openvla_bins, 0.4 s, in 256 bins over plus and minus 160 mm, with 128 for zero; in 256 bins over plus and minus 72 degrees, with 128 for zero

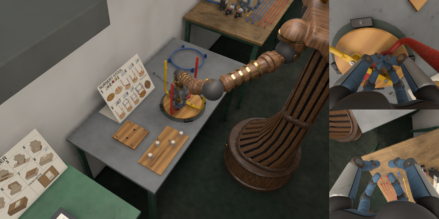R 647 -783 2269, -1 66 75, 13 -75 65, 40, tips 0 -30 179, 30 0 179, 0 30 179, -29 0 178. L 92 -28 2044, -1 66 75, -62 59 -52, 4, tips 0 12 179, 13 0 180, 1 -12 179, -12 -1 179. Base. Camera 1579, 1 -66 -75

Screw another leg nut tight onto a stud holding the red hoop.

128 128 128 128 128 128 52 128 128 128 128 128 128 128 128 128 128 128 128 128 125 124 128 147 149 0 128 129 128 130 128 129 128 127 129 126 129 129 128 128 128
